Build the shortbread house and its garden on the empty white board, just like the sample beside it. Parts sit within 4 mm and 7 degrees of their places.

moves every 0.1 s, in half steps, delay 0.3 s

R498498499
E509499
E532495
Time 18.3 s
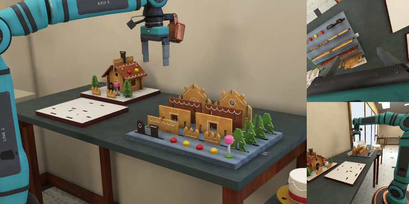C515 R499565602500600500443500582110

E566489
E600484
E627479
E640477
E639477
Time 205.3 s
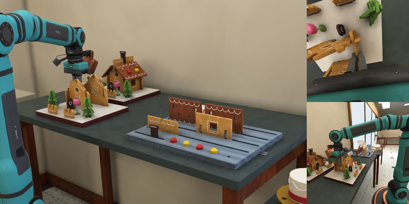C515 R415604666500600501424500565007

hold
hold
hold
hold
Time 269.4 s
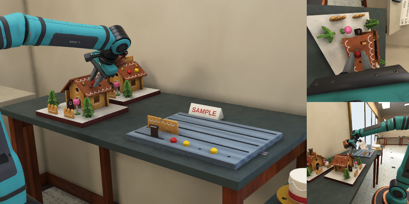C515 R436589641451577542442436550021

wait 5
R497502500
R496506501
R493510501498502501500
R491510502
R493508504
R493508504
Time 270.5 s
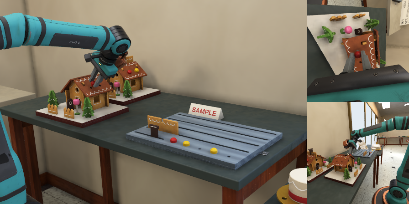C515 R436589641451577542442436550021

R493508504
R493508504
R493506504
R493506504
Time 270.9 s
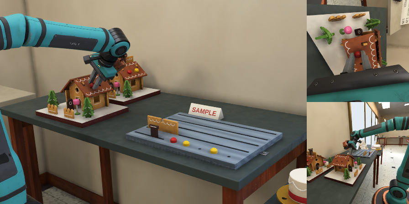C515 R435591642451577542442436550021

R494504502
hold
hold
hold
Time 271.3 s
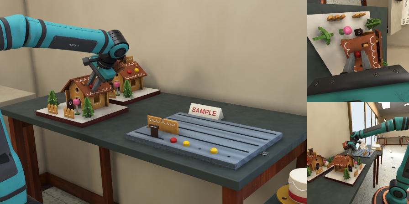C515 R434593643451577542442436550021

hold
hold
hold
hold
R499500498500500500512
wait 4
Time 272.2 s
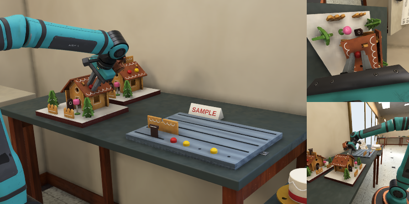C515 R433594643451576542443436550029

hold
R506486492
R515472484
R530460468
R544458453500500497503
R559462434498500494500
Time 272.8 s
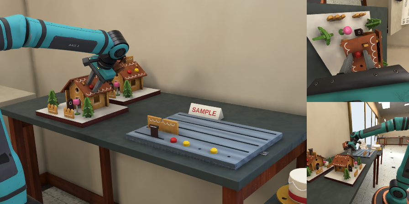C515 R434593642451576542443436550033

R573466420493500492500
R583476407492500491500
R588484400491500489500
R586492395488500486500
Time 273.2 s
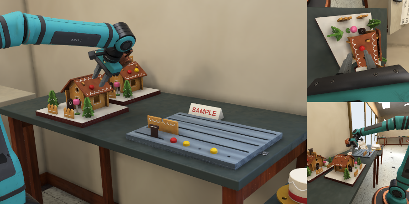C515 R443586633452578541441437551036

R586498395485500486500
R588502394485500486500
R589506395484498485500
R587510393485498484500
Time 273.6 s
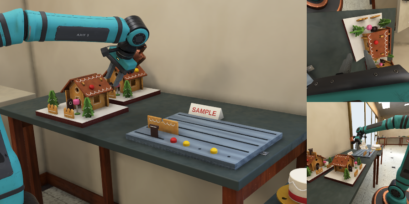C515 R459583615458583537438444555036

R587512393484500482500
R586514392484500482500
R587516393483500481500
R587518393483500481500
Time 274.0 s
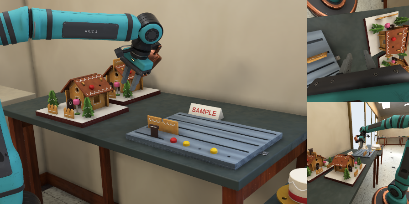C515 R475584596466589530433455559036

R587520393483500481500
R587522393484500482500
R585522394484500482500
R585524394484500482500
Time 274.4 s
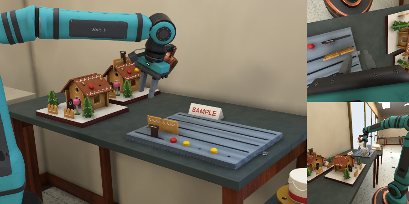C515 R491587577476595521429468563036

R585526394485500484500
R585528397485500484500
R585530397487500485500
R583532398487500485500
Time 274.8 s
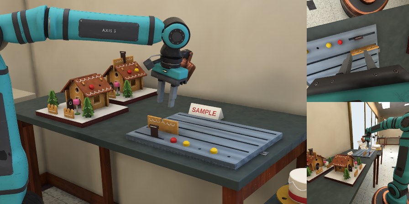C515 R507592558486598512427482566036

R582536397488500487500
R579540402489500488500
R572544410492500491500
R559546425495500494500
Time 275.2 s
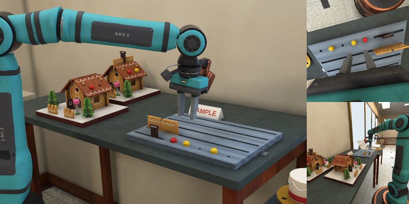C515 R523598539495600505426493567036

R545546443
R526542466
R511534485
R502520496
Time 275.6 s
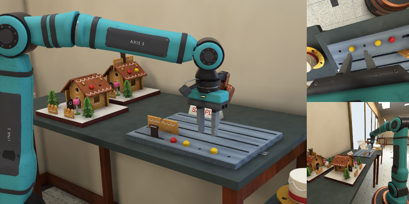C515 R535606523499600501426499567036

hold
hold
hold
hold
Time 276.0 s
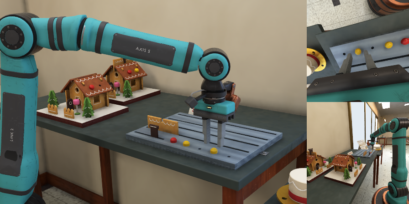C515 R538612520500600500426499567036

hold
R496496501
hold
R497496503
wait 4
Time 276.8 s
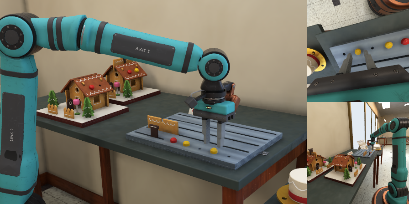C515 R538612520500600500426500567036

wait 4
R497504500
R497512500
R497520500
R497522500
R497518500
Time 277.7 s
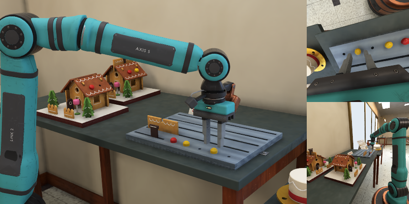C515 R538612520500600500426500567036

R496514501
hold
R499502501
hold
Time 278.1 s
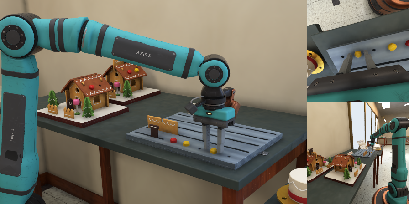C515 R538617520500600500426500567036

R499498501499500499484
R497496500
hold
hold
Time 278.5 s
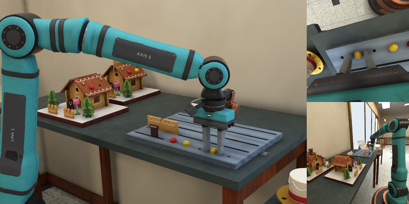C515 R538618520500600500426500567032

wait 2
R499484501
R497470503
R493458507
R485454516
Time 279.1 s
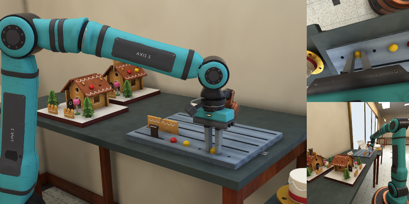C515 R538617520500600500426500567021

R473450535501500501500
R460448558503500503500
R447448578505498506500
R435448592508498509500
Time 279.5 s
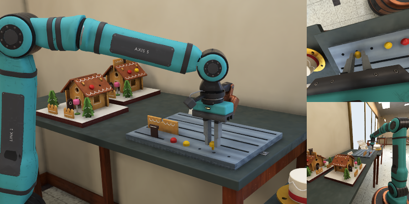C515 R537611521500600500426500567021

R428452600509498510500
R426456603511500512500
R426460606512500513500
R426462606513500515500
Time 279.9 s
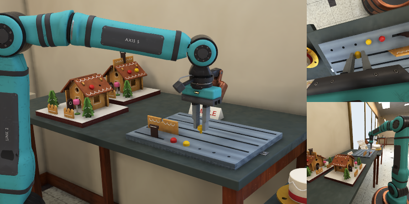C515 R529602534497600502425496567021

R424464607515500516500
R421466607515500516500
R421468607515500516500
R421470607515498516500
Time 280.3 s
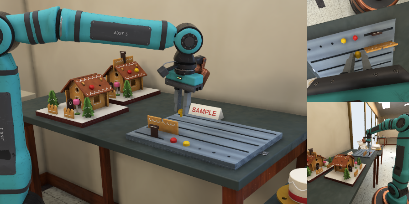C515 R516595553489599509426486566021

R423470609516498518500
R422472609516498518500
R420474609516500518500
R420476609516500518500
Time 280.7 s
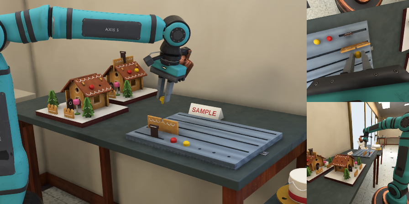C515 R500589575479596518428472563021

R420478609517500517500
R422480608517500517500
R420482609516500515500
R420484609514500517500
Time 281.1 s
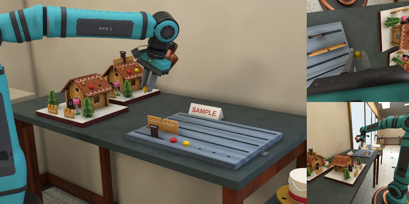C515 R486584595468591526431459560021

R420488609513500515500
R420490606513500515500
R420496606513500512500
R420500606512500511500
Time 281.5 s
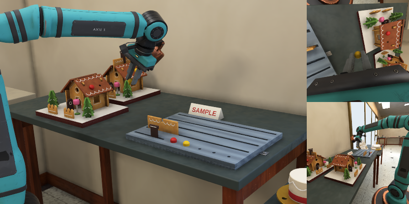C515 R473582612461586533435449556021

R421510602511500509500
R426516592509500508500
R435526575
R448530559
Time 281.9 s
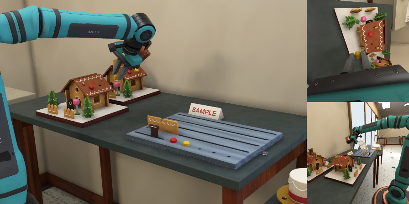C515 R459581632454580539439440552021

R462530539
R475524523
R488514510
R494506502
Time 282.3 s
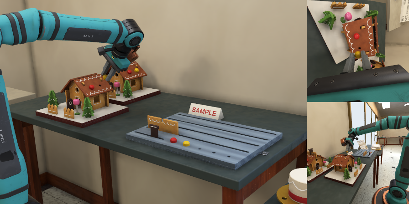C515 R447585647451577541441436549021

hold
hold
hold
hold
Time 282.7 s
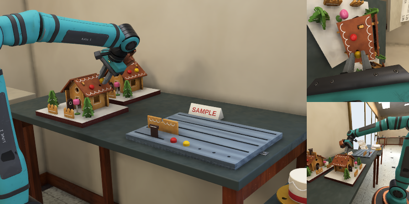C515 R444589650451577541441436549021

hold
R500498497
hold
hold
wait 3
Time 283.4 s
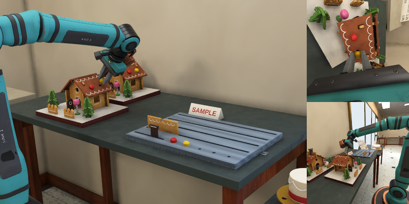C515 R444589650451577542441436549021

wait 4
R497502500
R496506501
R494508502500502503500
R494506502
R494506502
R494506502
R493508504
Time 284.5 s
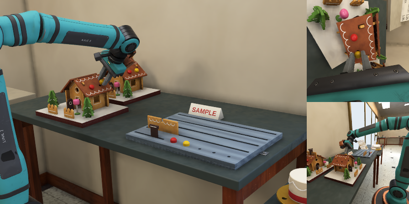C515 R443590650451576542442435550021

R493508504
R494508502
R494506502
R494506502
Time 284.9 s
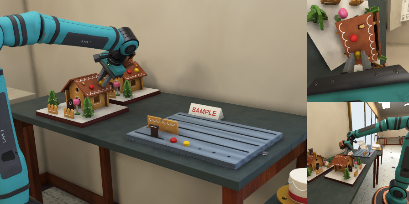C515 R442592651451576542442435550021

R493506504
hold
hold
hold
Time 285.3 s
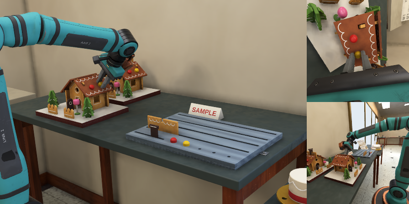C515 R441593652451576542442435550021

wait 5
R499500498500500500512
hold
hold
hold
hold
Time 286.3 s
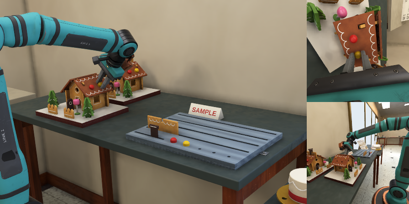C515 R441594652451576542442435550031

hold
R505486493
R512474487499500498500
R521456484497502497500
R524442487492504497504
R524426497483510493500
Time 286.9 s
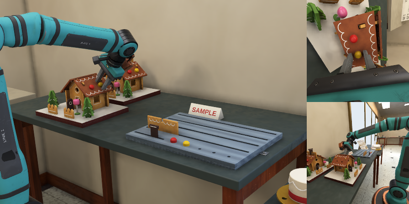C515 R442592651451576542442435550033

R524416505475514487500
R520414515471518484500
R517420519470520482500
R514426520471522482500
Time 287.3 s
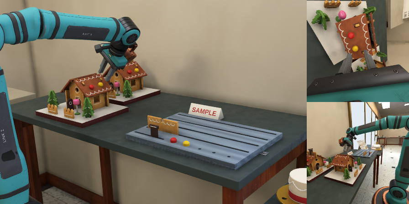C515 R446582650455581538443441557037

R514430521471524482500
R510430523472524481500
R509432526472524481500
R511430528475524480500
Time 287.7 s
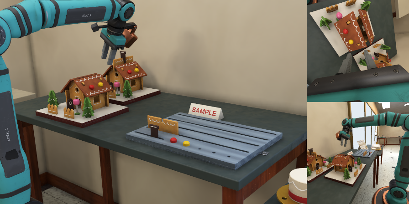C515 R450568654469591527446460574037

R509428528475524479500
R508428532477522479500
R507430535478520480500
R506436536483516484500
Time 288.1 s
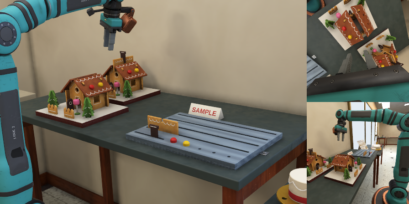C515 R452555659484598514454480587037

R504446536488514486500
R503466531493508491500
R501488526
R500506513
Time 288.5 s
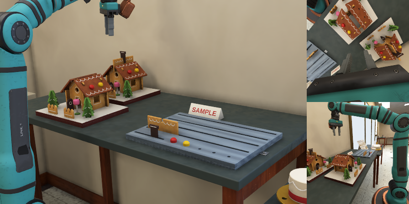C515 R454542666498600502465497594037

R499518504500500500500
R498514499
hold
hold
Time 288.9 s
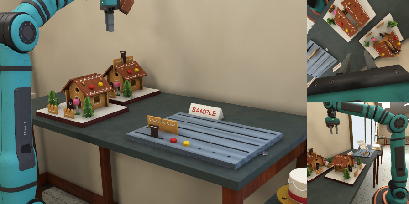C515 R454541670500600500467500594037

hold
hold
hold
R499498496
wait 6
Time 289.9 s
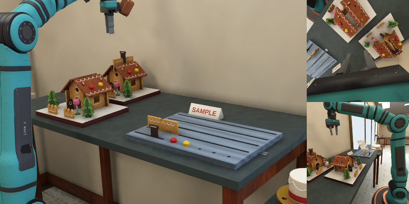C515 R454543670500600500467500594037

hold
R503486492
R505476487
R513474469
R520484448
R534498423500498500500
R540510404500494500500
R547520391500492500500
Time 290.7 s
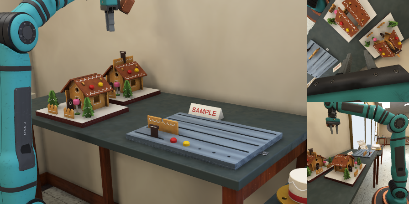C515 R455540668500600500467500594037

R548528386500490500500
R552534383500488500500
R551540383500486500500
R551542385499486497500
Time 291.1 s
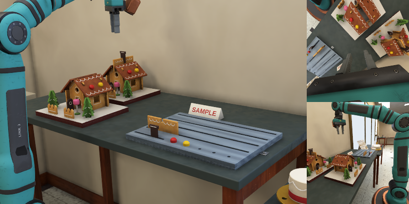C515 R463542650499600500464499593037

R549544386499486497500
R548546386499486497500
R549548386498484499500
R550550386498484499500
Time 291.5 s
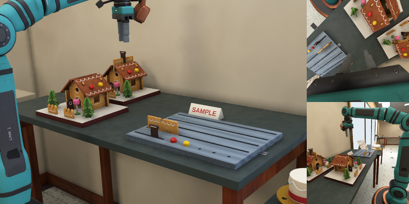C515 R471549632499600501457499590037

R550552388498484499500
R548554389498484499500
R547556390498484499500
R548556390498484499500
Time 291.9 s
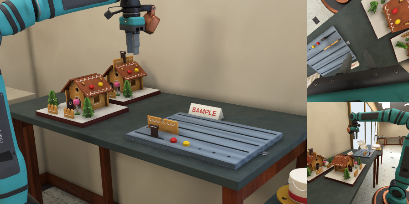C515 R480558611499600500448499586037

R548558392500484500500
R548560393500484500500
R548564395498484499500
R546566395498486499500
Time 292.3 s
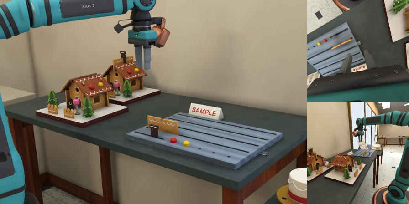C515 R489569591499600500440499580037

R546570396498486499500
R544574399499488499500
R543576403499488499500
R539580409499490499500
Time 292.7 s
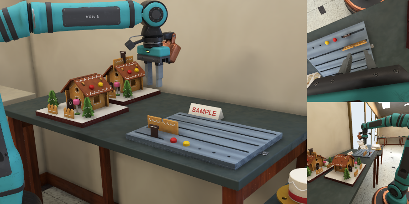C515 R498580572499600501432499574037

R535584419499492499500
R527582439
R519574458
R510556478
